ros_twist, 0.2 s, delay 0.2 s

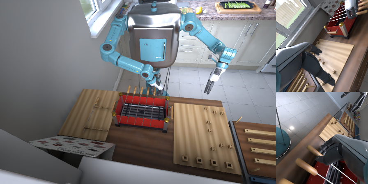R 414 46 141, 0 -25 -97, 5 97 -25, 10, tips 15 33 124, 21 58 125, 4 59 125. L 382 401 218, 0 0 -100, -91 42 0, 96, tips 15 13 123, 21 -104 125, 4 -106 125. Base. Camera 1058 88 921, -63 -16 -76, -16 98 -8

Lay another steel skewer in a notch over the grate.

right_twist: {linear: {x: 0.000, y: 0.001, z: 0.024}, angular: {x: 0.00, y: 0.00, z: 0.00}}
right_gripper: {position: 0.015}
right_thumb: {thumb_x: -0.001, thumb_y: -0.011, thumb_z: 0.002}
right_index: {index_x: 0.001, index_y: 0.010, index_z: 0.001}
right_middle: {middle_x: 0.000, middle_y: 0.010, middle_z: 0.002}
left_twist: {linear: {x: 0.000, y: 0.000, z: 0.000}, angular: {x: 0.00, y: 0.00, z: 0.00}}
left_gripper: {position: 0.096}
left_thumb: {thumb_x: 0.000, thumb_y: 0.000, thumb_z: 0.000}
left_index: {index_x: 0.000, index_y: 0.000, index_z: 0.000}
left_middle: {middle_x: 0.000, middle_y: 0.000, middle_z: 0.000}
cmd_vel: {linear: {x: 0.000, y: 0.000}, angular: {z: 0.00}}
